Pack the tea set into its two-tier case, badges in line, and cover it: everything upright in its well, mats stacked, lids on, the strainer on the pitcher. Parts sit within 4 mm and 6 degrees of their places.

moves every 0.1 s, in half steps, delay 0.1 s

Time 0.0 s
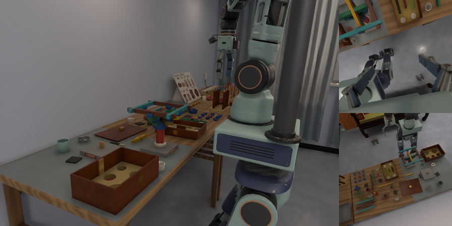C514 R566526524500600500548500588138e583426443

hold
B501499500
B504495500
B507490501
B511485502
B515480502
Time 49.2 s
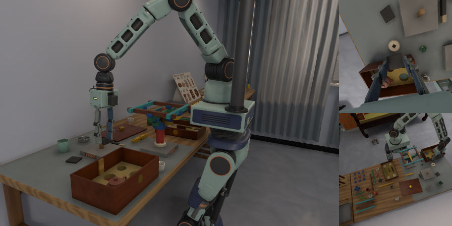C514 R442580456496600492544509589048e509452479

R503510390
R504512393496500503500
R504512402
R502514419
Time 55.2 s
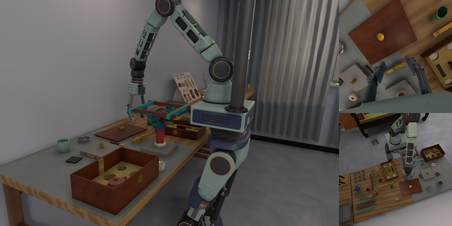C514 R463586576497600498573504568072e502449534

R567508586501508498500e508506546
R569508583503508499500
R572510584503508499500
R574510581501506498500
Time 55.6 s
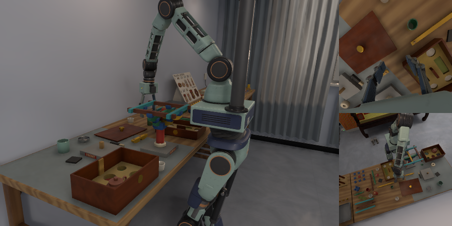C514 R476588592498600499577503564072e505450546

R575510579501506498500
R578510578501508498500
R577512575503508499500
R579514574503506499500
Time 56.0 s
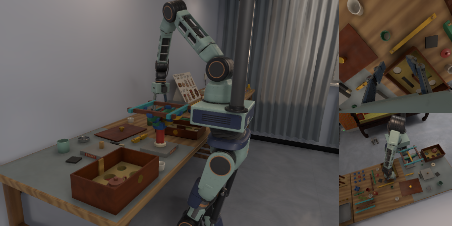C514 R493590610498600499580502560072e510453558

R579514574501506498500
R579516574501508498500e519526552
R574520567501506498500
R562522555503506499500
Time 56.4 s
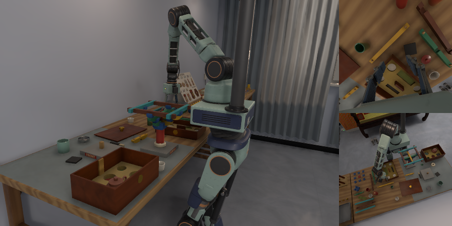C514 R510594626499600499583501556072e515458570

R548524543
R524530523
R509532509
R502522501501502498500
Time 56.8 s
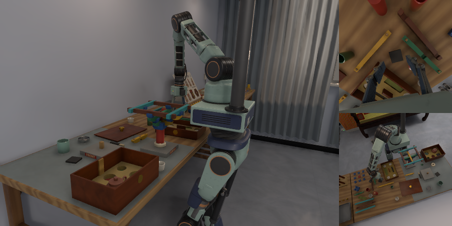C514 R518600634499600500584501554072e518463577

hold
hold
hold
R500520500500498500500
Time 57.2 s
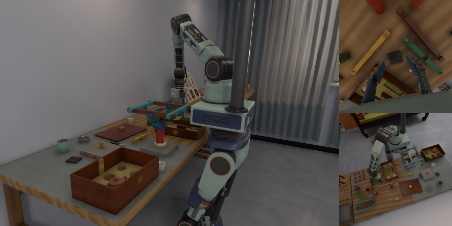C514 R519601634500600500584500554072e517464577

R499540502
R501546503
R502536501
R500520500
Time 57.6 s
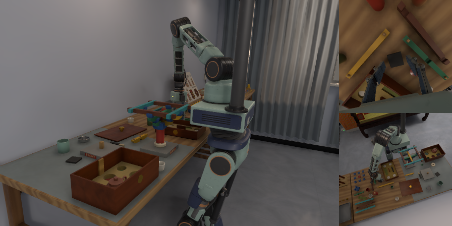C514 R519609634500600500584500554072e517469582

hold
hold
R500498500500500500460
R500500500500500500460
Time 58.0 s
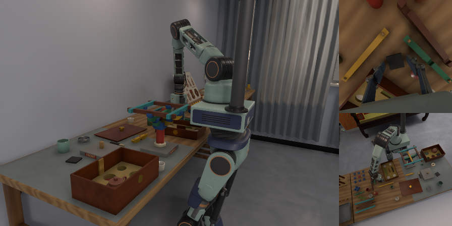C514 R519611634500600500584500554072e517470582

R500500500500500500460
R500500500500500500460
R500500500500500500460
R500500500500500500490
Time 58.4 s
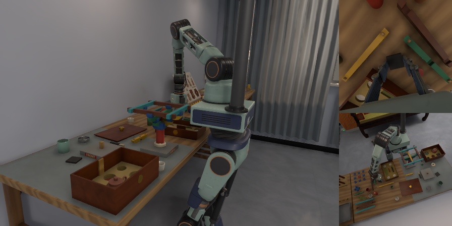C514 R518611634500600500584500554049e517470582

R500500500500500500490
R500500500500500500490
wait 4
R500476500
R500452500
R499434497
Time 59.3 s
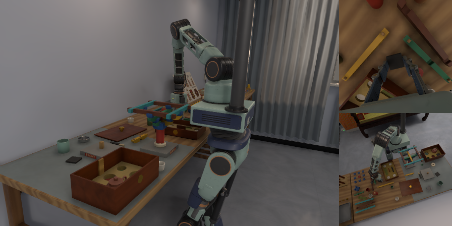C514 R518607634500600500584500554048e517466580

R495432493
R476444477500498500500
R453458459500494500500
R434468443498494499500
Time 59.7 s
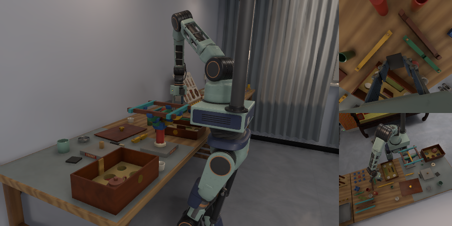C514 R513593629499600501583500556048e517457571

R423472434498494499500e466474439
R422480428498494499500e467478439
R419482425499494502500e474480440
R422484426499492502500e479482443
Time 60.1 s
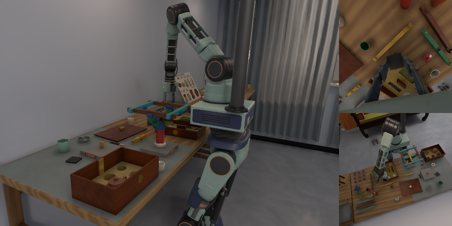C514 R496588614500600500580500560048e510452557

R423486425497492501500e480486446
R423486420497492501500e481488444
R425488421499494502500
R426488419499494502500
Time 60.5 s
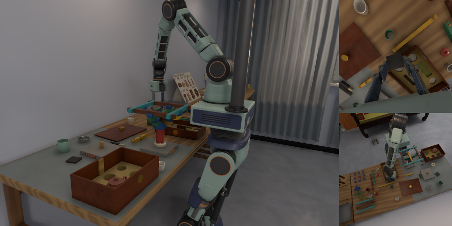C514 R480585597499600500577501564048e506449545

R429490418497492501500
R430490415497492501500
R433492414499492502500
R437492411498492504500
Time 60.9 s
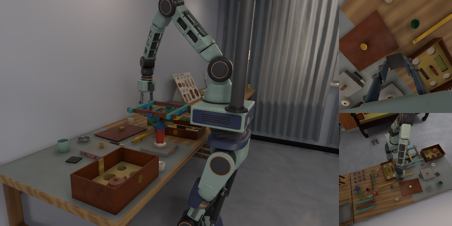C514 R467583581499600499574502568048e503448533

R439492410498492504500
R441492407499492502500
R446492407497492501500e490502444
R450494402497492501500e491502445
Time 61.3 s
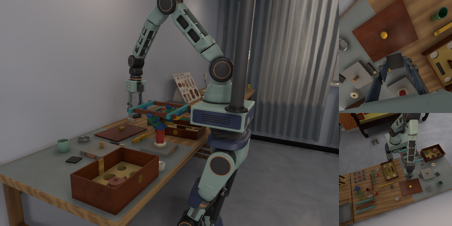C514 R454582561497600498569503572048e501448522

R455496400499492502500
R459496397499492502500
R464494396497492501500
R470496394497492501500
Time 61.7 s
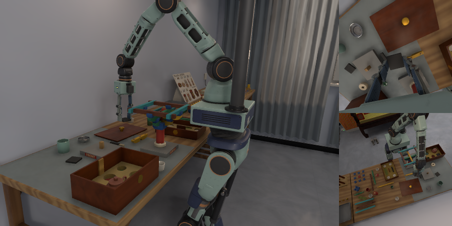C514 R443580536497600497565504576048e501448511

R472496393499492502500
R479496394499492502500
R484498392497494501500
R488498392497492501500
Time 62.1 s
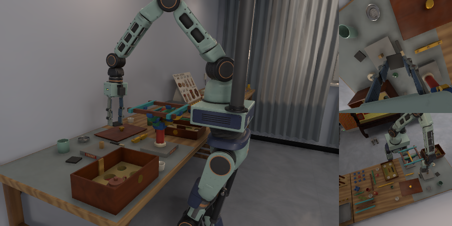C514 R439580515496600496560505579048e502448501

R491498391497492501500
R496500391497492501500
R498500390499492502500e513512446
R500500391499494502500
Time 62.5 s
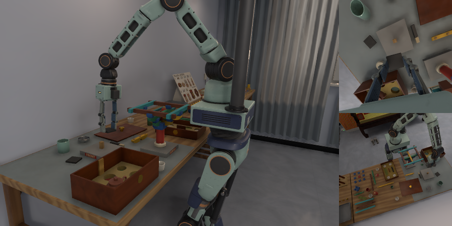C514 R437580488496600495555506583048e505450490

R503500390497494501500
R505502394497492501500
R507502390497492501500
R510504389500492500500
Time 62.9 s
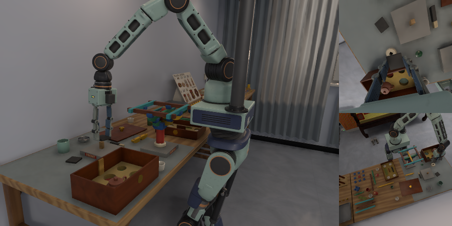C514 R438580468496600494551507586048e507453480

R512506390500494500500
R513506393497494501500
R514508393497492501500
R513512402497492501500
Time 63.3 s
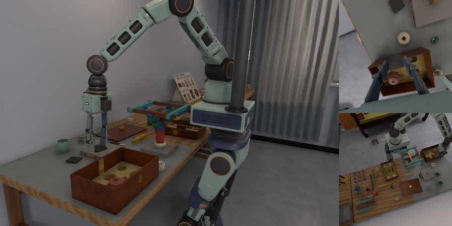C514 R441581441496600493546508588048e510458470

R511516414
R508528444497498501500
R504542469497498501500e495532473
R502558487e488534479
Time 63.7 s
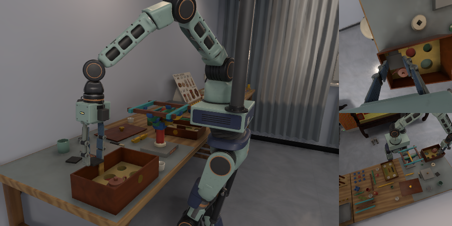C514 R443586428496600492544508589048e510465463

R500568496e481538484
R500560500e480532490
R499542502e487522494
R500520500e493512496
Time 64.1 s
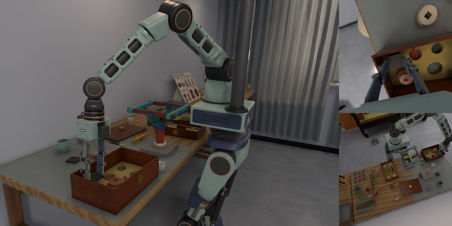C514 R443600427496600492544509590048e506472460

R500506500e498504499
hold
hold
R498508495502500501500
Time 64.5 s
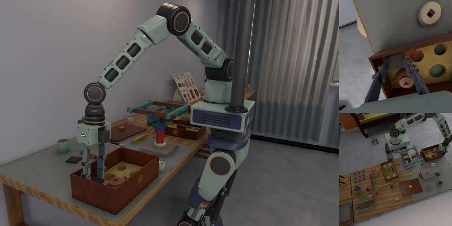C514 R443601427496600492544509590048e506473460

R495516491
R497518492
R499512497
R500506500
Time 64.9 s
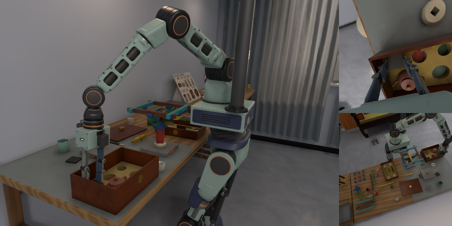C514 R443604425496600493544508590048e505476458

R500502500500500500510
R500500500500500500503
R500500500
hold
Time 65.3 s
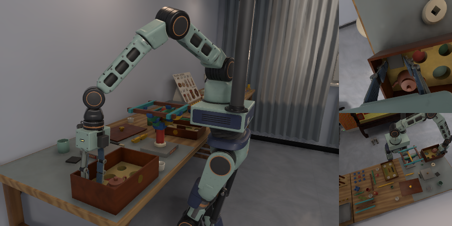C514 R443604425496600493544509590052e505476458

hold
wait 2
R500478500
R500452500
R500430500
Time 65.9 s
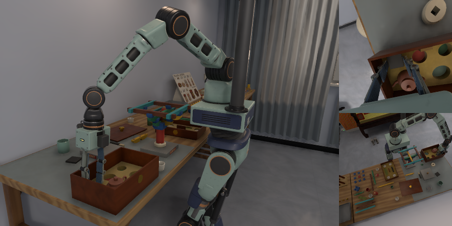C514 R443599425495600492544509590052e507473459

R499422502
R493432510501498498500
R483452525501496498503
R466478548503494499500
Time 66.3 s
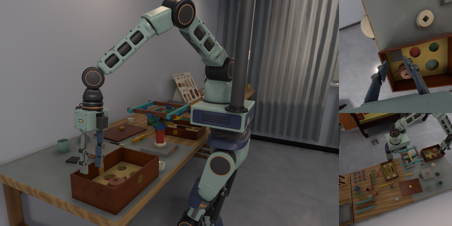C514 R442586427496600493542508590052e509465463

R452496566503492499505
R445512580504492497500
R441522589504490497500
R439526588503490499500
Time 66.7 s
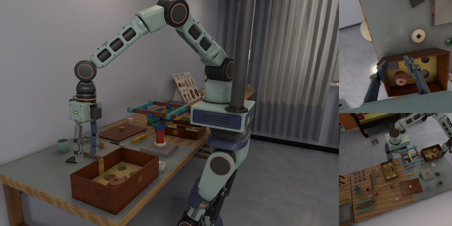C514 R431586442497600495537506593057e500467470

R440526586503490499505
R440528586503490499500
R439532588504490500500
R439534588504490500500
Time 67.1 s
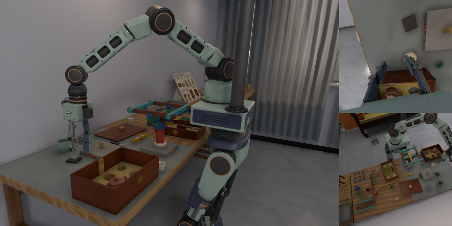C514 R418592461499600497530504595062e489475479

R441532585503490499500
R447528576503492499500
R454526567504492500500
R466520546
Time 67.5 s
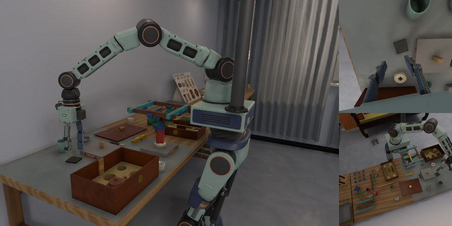C514 R405599480501600500523500597062e480486488

R477514533502496501500
R489508517
R496502505
hold
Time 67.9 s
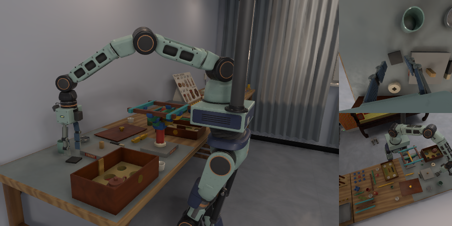C514 R402601485501600500521500598062e478489491

hold
R502520501e500512491
R502540501499498502500
R503546499
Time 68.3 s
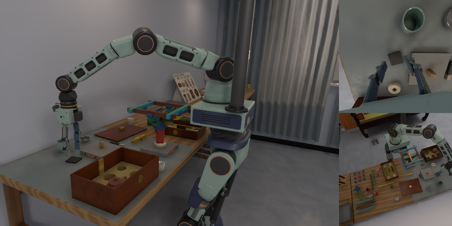C514 R402606485500600500520500598062e478492490

R500534500
R500520500
hold
hold
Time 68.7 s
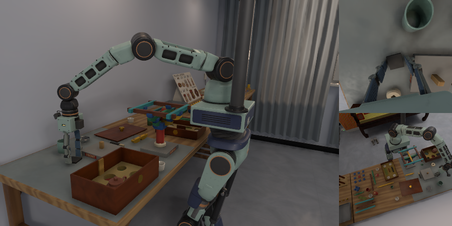C514 R402610485500600500520500598062e477494490

R500500500500500500460
R500500500500500500460
R500500500500500500460
R500500500500500500460
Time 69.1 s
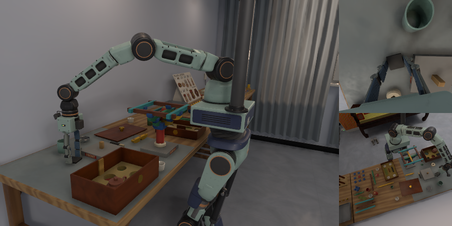C514 R402610485500600500520500598049e477494490

R500500500500500500490
R500500500500500500490
R500500500500500500490
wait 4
R504480497
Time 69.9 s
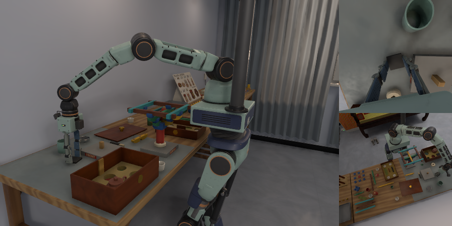C514 R402610485500600500520500598048e477495490

R506462492
R517452475500502500500
R533456456498506499500
R544456437497508501500
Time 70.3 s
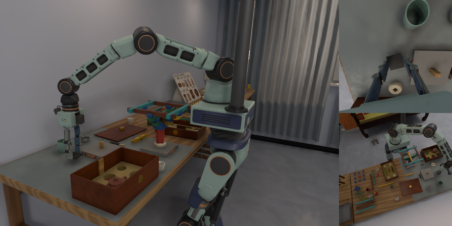C514 R407600478499600499523501597048e481486487

R551456427497510501500
R556458423498510499500
R557460419496510498500
R557462419496510498500
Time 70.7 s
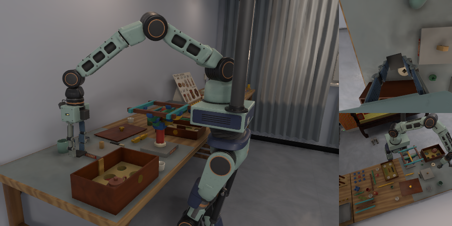C514 R417593463498600497529503596048e490474479

R557464421496510500500
R557468419497510501500
R557472419497510501500
R557474419497510501500e550476462
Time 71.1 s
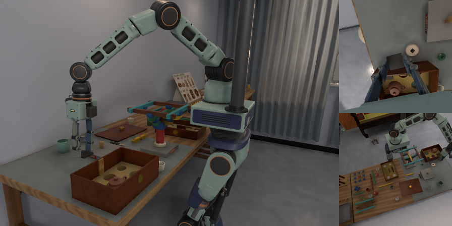C514 R430585446497600495536506593048e501466471

R557478421496510500500e549480464
R550488429496508500500
R542500441497506501500
R529520459498504499500
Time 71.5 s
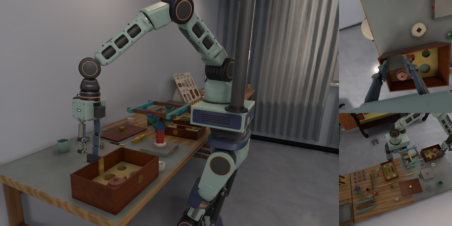C514 R442583429496600493542508590048e510463464

R517540475498504499500
R505558489
R501564498
R499556502
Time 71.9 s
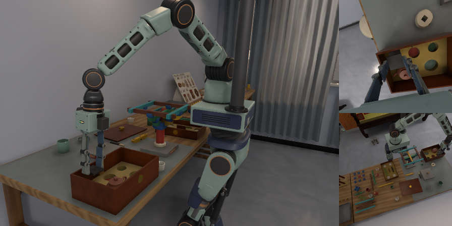C514 R443594427496600493544508590048e508469461

R500538500
R500518500
hold
hold
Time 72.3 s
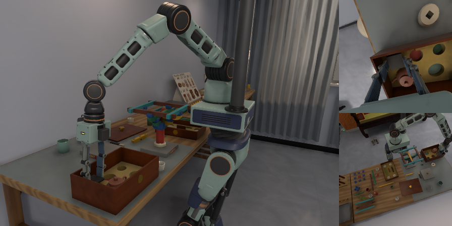C514 R443599427496600492544509590048e506472460

hold
hold
R498506495
R496514489
R497518492
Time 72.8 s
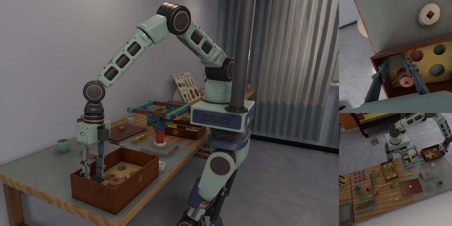C514 R443600426496600492544509590048e505473460

R499514497
R500506500499500502500
R500500500499500502510
R500500500500500500503
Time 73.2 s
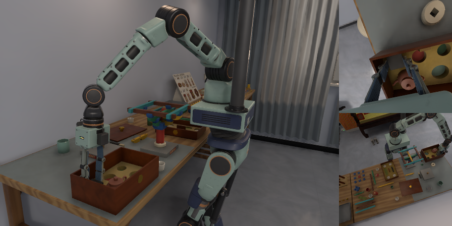C514 R443602426495600492543509590054e505474459

hold
hold
hold
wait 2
R500478500
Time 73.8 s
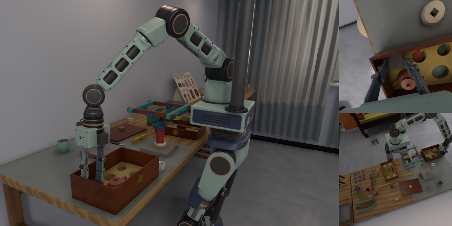C514 R443602426496600492544509590052e505474459

R500456500
R500438500
R499434502
R492444512502500501500
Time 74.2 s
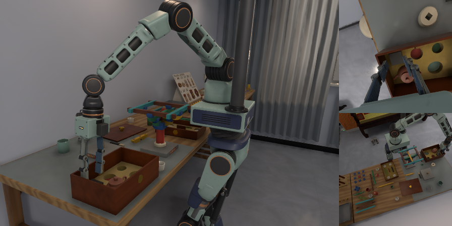C514 R442590426495600492544509590052e508467462

R483464525
R467482544502500501500
R452494561504500502506
R444500573504502502500
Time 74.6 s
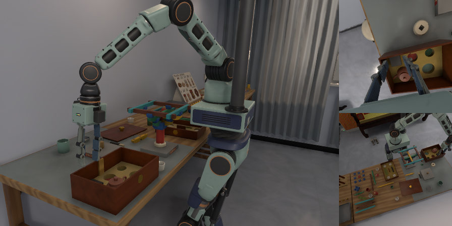C514 R436585435494600494544508590053e506465466

R439504579504502502509
R436506585505502503500e464518523
R437508583505502503504e465522521
R438508581504502502500
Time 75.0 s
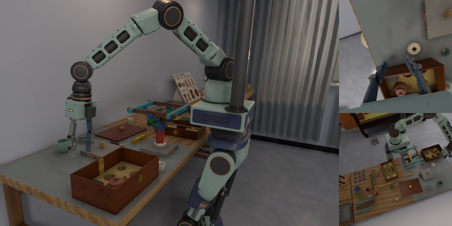C514 R422586452493600497545506589066e499468472

R439510584504502502504
R436510585505502503500
R438510581505502503505
R437510583505502504500
